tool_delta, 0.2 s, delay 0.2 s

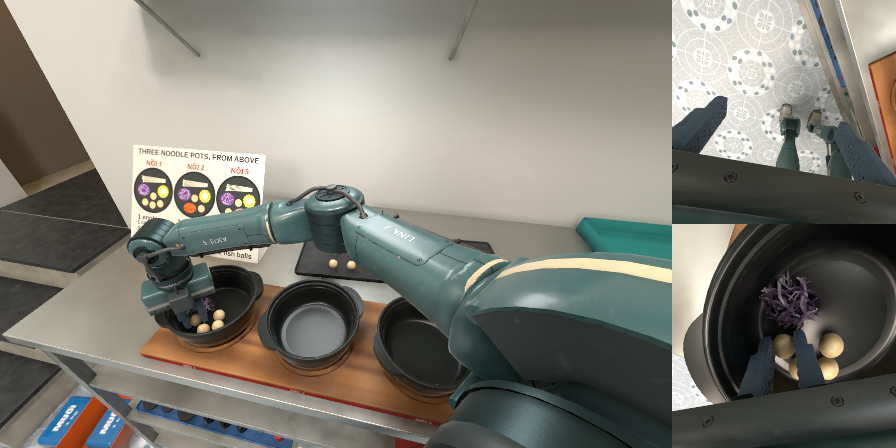R -295 481 344, -1 100 2, 87 0 49, 21. L -499 282 128, 0 100 0, 79 0 62, 110. Base. Head -38 35. Camera 524, 0 57 82, 100 0 0

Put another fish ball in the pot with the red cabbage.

R500500501500500500510 L500500500 B500500500
